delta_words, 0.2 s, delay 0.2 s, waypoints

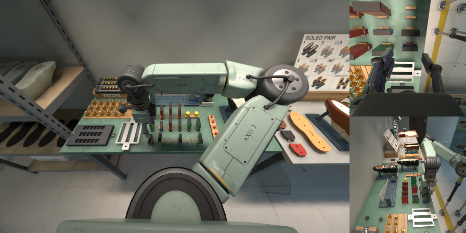R -116 430 291, 0 100 1, 1 1 -100, 63. Base. Head 1 50. Camera 544, 0 77 64, 100 0 0

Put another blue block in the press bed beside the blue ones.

R left 6 down 44 near 8 tipaway 0 B500500500
